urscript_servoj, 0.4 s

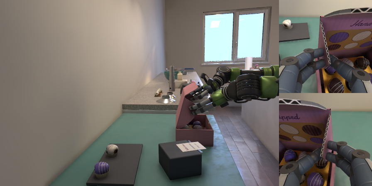R joints -1 -8 99 64 -60 34, 581 -94 159, 84 23 -49, 25 -97 -1, 0, tips 0 -8 144, 12 10 146, -12 6 145. L joints -2 -10 101 63 -57 37, 574 105 159, 85 -17 -50, -19 -98 1, 0, tips 0 8 145, 12 -10 146, -12 -6 146. Torso joints 786. Base. Camera 608 979 394, 22 -96 -18, -98 -21 -4
servoj([-0.0231, -0.1371, 1.7226, 1.1215, -1.0542, 0.6002]) # right
rq_move(255) # right
set_thumb([0.000, -0.008, 0.144]) # right
set_index([0.012, 0.010, 0.146]) # right
set_middle([-0.012, 0.006, 0.145]) # right
servoj([-0.0282, -0.1732, 1.7620, 1.0919, -0.9960, 0.6462]) # left
rq_move(255) # left
set_thumb([0.000, 0.008, 0.145]) # left
set_index([0.012, -0.010, 0.146]) # left
set_middle([-0.012, -0.006, 0.146]) # left
set_torso([0.786])
set_base([0.000, 0.000, 0.0000])

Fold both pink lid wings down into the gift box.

servoj([0.0068, -0.1718, 1.6861, 1.1546, -1.0785, 0.5074]) # right
rq_move(254) # right
set_thumb([0.000, 0.010, 0.134]) # right
set_index([0.012, -0.010, 0.138]) # right
set_middle([-0.012, -0.003, 0.141]) # right
servoj([-0.0052, -0.2140, 1.7251, 1.1422, -1.0000, 0.5476]) # left
set_thumb([0.000, -0.011, 0.135]) # left
set_index([0.012, 0.010, 0.137]) # left
set_middle([-0.012, 0.007, 0.140]) # left
set_base([0.000, 0.000, -0.0001])
